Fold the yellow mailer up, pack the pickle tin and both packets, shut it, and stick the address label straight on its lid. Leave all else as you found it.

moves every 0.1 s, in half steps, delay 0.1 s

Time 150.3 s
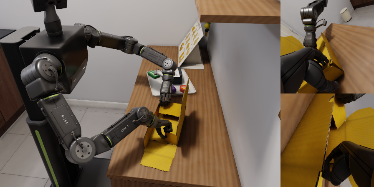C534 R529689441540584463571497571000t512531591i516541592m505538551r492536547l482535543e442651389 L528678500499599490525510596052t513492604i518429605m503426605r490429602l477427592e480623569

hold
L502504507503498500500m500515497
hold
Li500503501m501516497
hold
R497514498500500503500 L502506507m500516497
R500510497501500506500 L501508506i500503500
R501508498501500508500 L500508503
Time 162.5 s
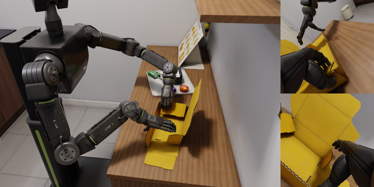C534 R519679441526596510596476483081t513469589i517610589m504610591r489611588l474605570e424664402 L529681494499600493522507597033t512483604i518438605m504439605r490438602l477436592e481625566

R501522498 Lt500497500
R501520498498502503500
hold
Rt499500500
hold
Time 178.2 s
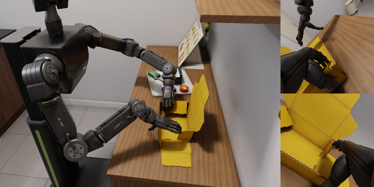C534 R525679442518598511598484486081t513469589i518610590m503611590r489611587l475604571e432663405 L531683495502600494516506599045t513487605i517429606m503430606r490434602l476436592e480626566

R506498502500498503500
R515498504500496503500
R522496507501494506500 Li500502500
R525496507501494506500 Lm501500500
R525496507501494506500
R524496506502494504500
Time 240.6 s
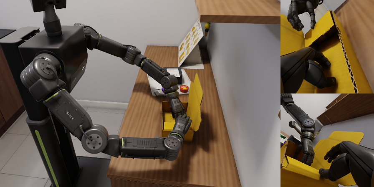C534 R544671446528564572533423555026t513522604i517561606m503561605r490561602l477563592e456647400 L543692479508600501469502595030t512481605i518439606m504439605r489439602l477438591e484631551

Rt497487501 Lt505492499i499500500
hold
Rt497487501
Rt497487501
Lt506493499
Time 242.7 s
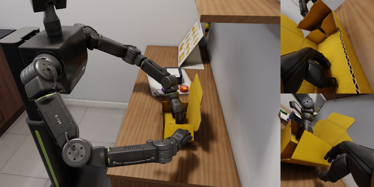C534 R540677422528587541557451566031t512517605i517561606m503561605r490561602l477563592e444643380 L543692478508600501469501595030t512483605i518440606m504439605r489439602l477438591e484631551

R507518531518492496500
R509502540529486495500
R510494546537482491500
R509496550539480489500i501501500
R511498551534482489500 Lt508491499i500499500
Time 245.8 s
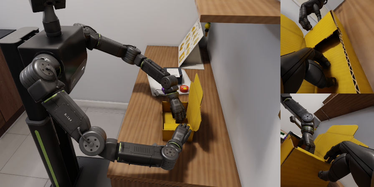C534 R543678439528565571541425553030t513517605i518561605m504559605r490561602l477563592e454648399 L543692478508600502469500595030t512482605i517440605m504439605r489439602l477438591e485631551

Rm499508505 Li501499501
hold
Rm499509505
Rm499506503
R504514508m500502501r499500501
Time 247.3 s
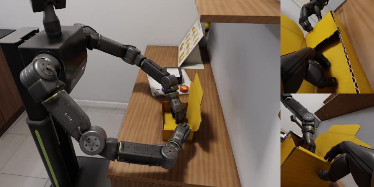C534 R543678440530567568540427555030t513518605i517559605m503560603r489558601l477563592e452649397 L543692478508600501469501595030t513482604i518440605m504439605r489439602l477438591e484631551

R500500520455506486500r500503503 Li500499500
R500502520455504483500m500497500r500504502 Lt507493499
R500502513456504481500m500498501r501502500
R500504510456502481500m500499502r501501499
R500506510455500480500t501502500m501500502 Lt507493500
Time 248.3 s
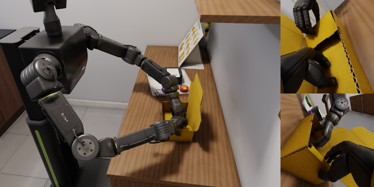C534 R543680444551584516526466590030t512517605i517561605m504559605r489561602l477563592e450644387 L543692478508600502469501595030t513482604i518439605m504439605r489439602l477438591e485631551

R502526507456480494500m499501500 Li499500501
R504530505458478498500
R504536505462480501500t502503500i501499501m500501500
R503530502472486501500
R503518502
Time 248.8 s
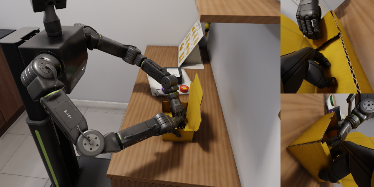C534 R543685445554584498512495599031t512518604i518562606m503560605r489561602l477563592e455641389 L543692478508600502469501595030t513483605i517440605m504439605r489439602l477438591e485631551

hold
R503506500497500500500i500498499 Lt507492499
Li500499500
hold
hold
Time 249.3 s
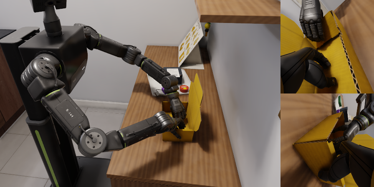C534 R543686445554584495510500599031t513517604i518561605m503561605r489561602l477563592e455641389 L543692478508600501469501595030t513482604i518439605m504439605r489439602l477438591e485631551

R504506498t501501500i500499500m500496500r500496500l500497500 L496536502i500499500
R504508495m500495500r500495500l500496500
R503510492t500501500i499500500m500495500r500495500
R502510491t500501500m500495500r500495500l500496500 L496534502t506493500
R502510491t500508498i500496499m500498499l500495500 Lt506493500
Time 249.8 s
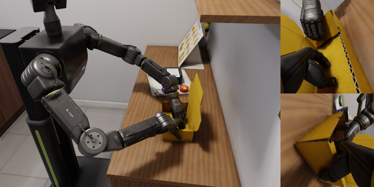C534 R543687444554584495510500599028t513518604i517561605m503556606r489556602l477559592e455641389 L543692479508600502469501595030t513482604i518439605m504439605r489439602l477438591e485631551

R503510490t502524493i500487497m500494498
R503510490t504536485i500480494m500491496 Li500501501
R502510491t505534483i499482493m501490495
Rt505530484i499485494m501490497r500499500l500499500
Rt505527485i500486494m501491497r500495500l500496500
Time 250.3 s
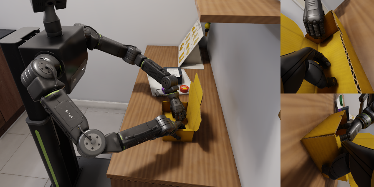C534 R543689441554584495510500599004t512533601i516549603m504550603r489553602l477555592e454641388 L543692478508600502469501595030t513483605i518440605m504439605r489439602l477438591e485631551

Ri500485494m500490497l500495500
Rt506528484i500484494m500489496r500495500l500495500
Rt506530483i499484494m500489496r501493497l500496500
Rl501497499
Lt505493499i499499500
hold
Rt506531481r500496498
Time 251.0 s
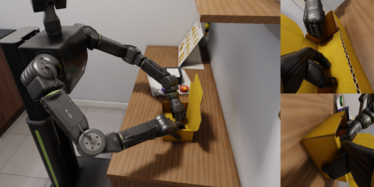C534 R542688442554584495510500599003t512532602i517547604m504548604r489549602l477549592e454641388 L543692478508600501469501595030t512482604i517439605m504439605r489439602l477438591e484631551

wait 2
R503508502t505526487i500488495m500491496r501497499l500499500
R503514502t505523489i500490496m500492496
R503520502t505520491i500492496m500493496r500498499 Li500500501
R503526502t505518492i500493497m501493497
R503530502t505517493i501494498m501494497 Li501500500
R503532502t505516494i501495499r500499500 Lt507494500i501500500
R503528502l500499500
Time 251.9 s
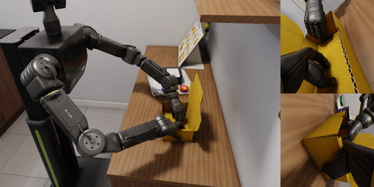C534 R542690442555584495510499599004t511531602i517547603m504548603r489549602l477549592e454642389 L543692478508600501469502595030t512482604i517439605m504439605r489439602l477438591e484631551

R503528502t503516494i499495498m500497500r501498500l500498500
R504530501
R504532501
R504532501m500497499r500498499
R504532501 L497536500i501502500
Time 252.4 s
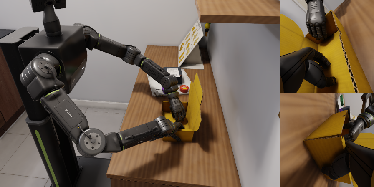C534 R542691442554584494511500599005t510530603i517546603m504547604r490548602l476548592e454642389 L543692479508600502469501595030t512481604i517438605m504439605r489439602l477438591e484631551

R504532498 Lt507495500
R504534498t505516494 Lt507496500
R506536499
hold
Li501503500
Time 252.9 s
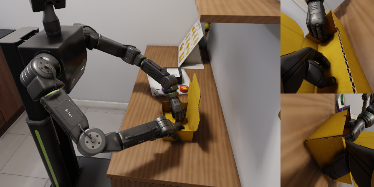C534 R542692442553585494511500599005t509529603i517546603m504547604r490548602l476548592e455642390 L543692479509600501469501595029t512481604i517438605m504439605r489439602l477438591e484631551

R504534498 Lt507497500
L498538499
Li501504500
hold
R506534499
Lt508497500
hold
L497534500t508500500i502500500m500497500r501497500l500496501
L496520502t508507500i502493500m500491500r501491500l501493501
L496498502t508515500i502485500m500486500r500487500l500487500
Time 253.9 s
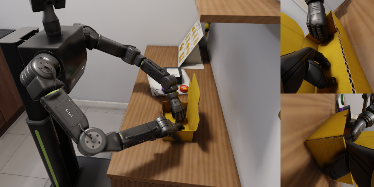C534 R542692442552585494511500599005t509529603i517546603m504547604r490548601l476548592e455642390 L543692478509600501469502595031t512482604i518439605m504438605r489438602l477435592e484631551

L494468501t509523500i502477500m500483500r500484500l500485497
R504532498 L496432499t506522499i502477498r500487500
R501524498 L496400499i499491499l500494498
R501514498 L495386504499498502500t494503500i498500500
R501506498 L495390526499490502500t492498501i498504501
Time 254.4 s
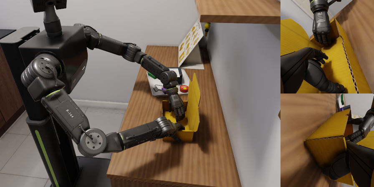C534 R542692442552585494511500599005t510529603i517546603m504547604r490547601l477547592e454642389 L541680479508600501469502595076t521506603i519415604m504420605r490419602l477419590e485626557

R501498498 L494404556499482502500e490452565
L494436589499470502500e473460580
R502498501t504518494i500494499m500495499l500498499 L493468614499462504500t498499500
L495488628498456503500t499499500
L494496632498456503500
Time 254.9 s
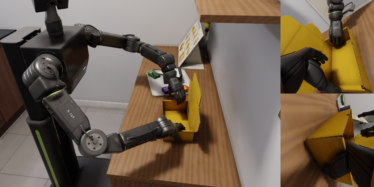C534 R543692442553585494510500599005t511530603i517547604m503547605r490548602l477547592e454642389 L541665494507600501452502588071t513503604i518418605m504419605r490419602l477418589e479619573

L497500632498456503500
R497500500 L502500628499456504500
R491500498 L513500624499454504500
R485500496i500494497m500495497l501500500 L525500618499454504500
R472502491501502498500 L543500611499454502500
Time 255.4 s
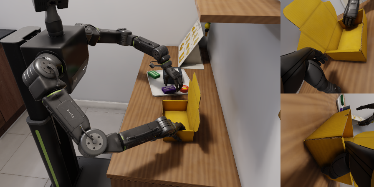C534 R543691442553584495510500599005t510529604i517546604m503547605r490548602l476547591e453642388 L542665521504600501426502567071t513502604i518418605m504419605r490419602l477418589e468615587

R460502487501504498500 L556500604499454502500
R448502482501506498500t502512496i500496499m501496498r500499500 L571500598499454502500e512492494
R443500482500506500500t503514495i500495498 L581500591500454503500
R443502482500506500500t503516494i500494498m501495498 L584502580500456503500
R448502482500506500500t503518493i500493497m500494497r500498499 L579508568500460500500
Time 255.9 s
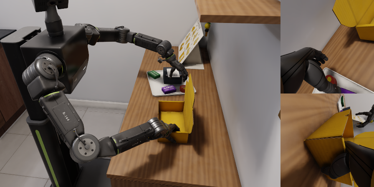C534 R534691439553584493514500599005t510529604i517547604m504547605r490548602l477547592e445643381 L556665543501600501408500539071t513502604i518418605m504419605r490419602l477418589e469614586

R457500487 L556520548500466500500
R469500491 L535528530500474500500
R481500495501502498500 L516524512501482498500
Rt503515495i500495498m500495498
Rt502512496i500496499m500496498r500499500l499500500
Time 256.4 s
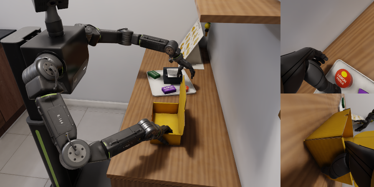C534 R527691437553584491516500599005t510529604i517546604m503547605r489548602l477547592e440644378 L566669551500600500402500519071t513502604i518418605m504419605r490419602l477418589e473616582

Rt502513495i500496498
Rt503515494i499494497m501495497
Rt502512496i499496498m501496498
Rr501498499l501500500
Ri500496499
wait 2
Rr500499500 L498530499
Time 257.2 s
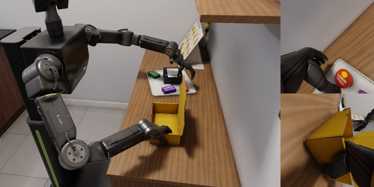C534 R527691437553584491517500599005t510529604i517547604m504547605r490548602l477548592e440644378 L566670551500600500402500518071t513502604i518418605m504419605r490419602l477418589e473616582

L497562500
L497588500
L497590500500500500500
L498580499
R498500499 L497562498
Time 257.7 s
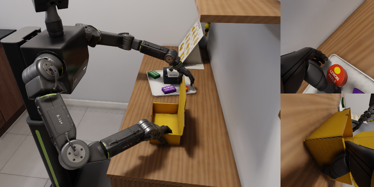C534 R527691437553584491517500599005t510529604i517547604m504547605r490548602l477548592e440644378 L566685551500600500402500518071t513502604i518418605m504419605r490419602l477418589e474622578

L497536500
hold
Rt502513495i500495498
Rt502512496i500496498
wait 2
Rt501506498i500498499m500498499 Lt500494500i500506500m500506500r500505500l500502501
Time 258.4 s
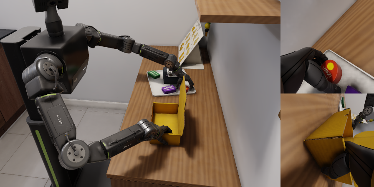C534 R527692437553584491517500599005t510529604i517547604m504547605r490548602l477548592e440644378 L566690551500600500402500518071t513502604i518418605m504419605r490419602l477418589e474624576

Rt499500500i500500501m500499500r500499500 Lt500488500i500512500m500511500r500511500l500507503
Rt500499500i500501500m500501500r500501500l500501500 Lt500488500i500512500m500512500r500512500l500509503
Rt500499500i500502500m500502500r500502500l500502500 Lt500497500i500501500m500501500r500506500l500508502
Rt500499500i500503500m500503500r500503500l500503500 Lt500490500i500504500m500501500r500504500l500506500
Rt500498500i500503500m500503500r500504500l500504500 Lt501481498i500508500m500503499
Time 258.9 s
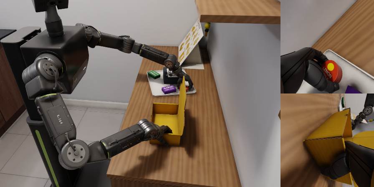C534 R527691437553584491517500599010t510526604i517549604m504549605r490550602l477549592e440644378 L566690551500600500402500518054t513494605i518427605m504427605r490430602l477429592e474624576

Rt501491500i500510501m500510500r500511500l500510500 Lt501477497i499512499m500507499
Rt502489500m500510500r500509500
Rt502492500i500508501r500508500l500508500 Lt501478497i499515499m500510499r500503500l500502500
Rt501498500l500505500
hold
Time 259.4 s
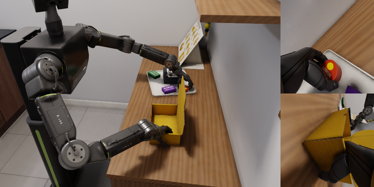C534 R527691437553584491517500599030t512517604i517559605m504560605r490561602l477561592e440644378 L566690551500600500402500518051t513491605i517428605m503428605r490433602l477431591e474624576

Ri500501500m499501500 Lt501477496r500503499
L497488498
L497468498
R496490499 L498440499
R493474499 L498412499e499460524
R490448500 L492394491
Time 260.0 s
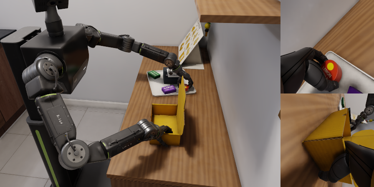C534 R526691437553584491517500599030t512518604i517560605m503561605r490561602l477562592e440643377 L566684551500600500402500518051t513492605i517428605m503428605r489434602l477432591e474621579

R484426501 L477384480500502500500
R480406500502502501500 L452400460500504500500
R475394493505506504500 L424432438499506502500
R471398485508514506500 L404466421499506502500
R467420474514524511500 L395488411499506502500
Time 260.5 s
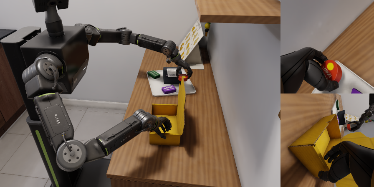C534 R523674437552585491519499598030t512518604i517560605m503561605r490561602l477562592e439638371 L558665544501600501402501520051t513491605i517428605m503428605r489434602l477432591e469614587

R469446466517532513500 L394496405499508502500
R469466461520536513500 L396500399499508502500
R471476460522538514500 L406500392499508502500
R471482460521538516500 L419502382499508502500e524522473
R471484460521538516500 L437504373499508502500e542528452
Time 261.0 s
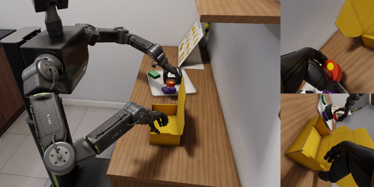C534 R516664430542590492542489590030t512518604i517560605m503561605r490561602l477562592e431635365 L537664524501600500403501525051t513491605i517428605m503428605r489434602l477432591e466616588

R472484458519538515500 L454504366500508503500
R471482460519538515500 L471504361499508502500
R471482460519538515500 L479504360500508500500
R471484460521538516500 L485506359500508500500e570514400
R472484461522538514500 L487504361500508500500t500477496r500501500e575486396
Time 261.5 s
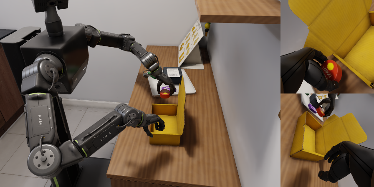C534 R510660421530595495567483573030t512518604i517560605m503561605r490561602l477562592e423631361 L529666496500600501405500530051t513491605i517428605m503428605r489434602l477432591e479624571

R472482461522536514500 L487502361498508499500e576462392
R471482460519536515500 L485504362498506499500e568456389
R469482461519538515500 L486504368498506499500e558456386
R469484461519538515500 L489502377500506500500e545464386
R476486469516532512500 L491502394500506500500e529480401
